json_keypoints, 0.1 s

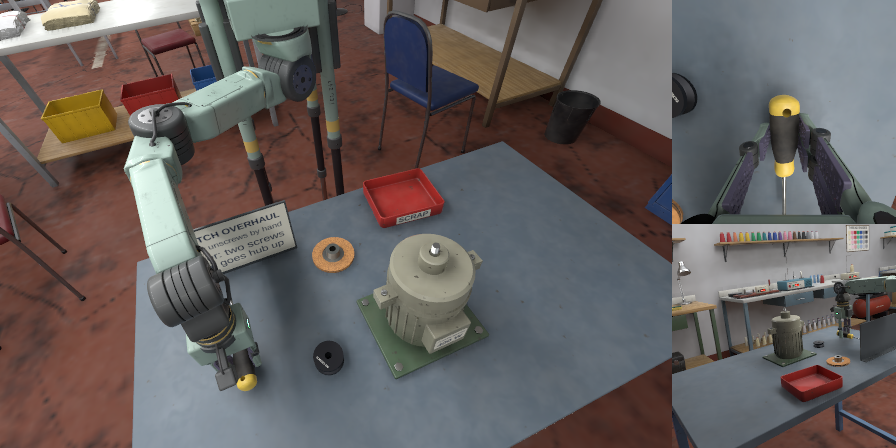R 805 -258 39, 1 0 -100, 6 -100 0, 32. Base. Camera 1074 -124 628, -66 16 -74, 32 95 -8
{"arm": {"points": [804.4, -257.4, 159.0, 803.4, -231.8, 38.9, 806.5, -284.1, 39.2]}, "base": [0.0, 0.0, 0.000]}

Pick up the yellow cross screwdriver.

{"arm": {"points": [810.0, -249.2, 188.0, 814.6, -225.3, 67.9, 806.4, -274.3, 68.1]}}
